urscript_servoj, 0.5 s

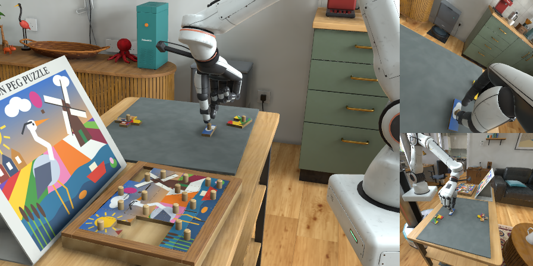R joints 29 18 106 -63 75 91, 458 -377 822, 0 0 -100, -49 -87 0, 3, tips 22 49 177, 22 84 178, 9 62 105, -14 57 94, -30 55 85. Torso joints 364. Base. Camera 555 983 1301, -5 -93 -37, -100 4 3
servoj([0.5108, 0.3110, 1.8492, -1.1065, 1.3088, 1.5927])
rq_move(249)
set_thumb([0.022, 0.049, 0.177])
set_index([0.022, 0.084, 0.178])
set_middle([0.009, 0.062, 0.105])
set_ring([-0.014, 0.057, 0.094])
set_little([-0.030, 0.055, 0.085])
set_torso([0.364])
set_base([0.000, 0.000, 0.0000])

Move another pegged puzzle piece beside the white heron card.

servoj([0.5084, 0.3188, 1.8534, -1.1067, 1.2993, 1.6070])
rq_move(250)
set_ring([-0.014, 0.058, 0.093])
set_little([-0.030, 0.056, 0.084])
set_base([0.000, 0.000, 0.0001])
